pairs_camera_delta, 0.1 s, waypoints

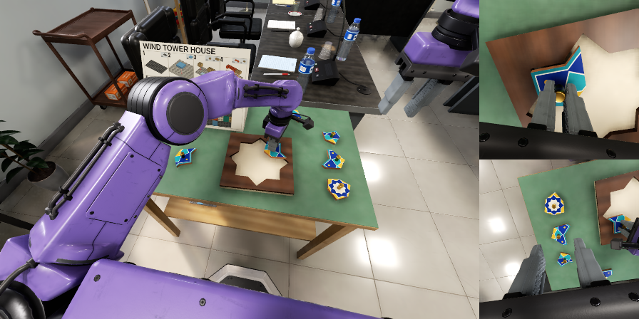R 318 -105 377, 0 59 81, -98 -14 10, 40. L 121 -50 677, 0 59 81, -49 70 -51, 15. Base. Camera 573, 0 -59 -81

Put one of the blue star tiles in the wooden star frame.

R: position x=+0 y=+0 z=+0 rotation rx=+0.1 ry=+0.2 rz=+0.0 | L: position x=+0 y=+0 z=-1 rotation rx=+0.1 ry=+0.3 rz=+0.4 grip=-15
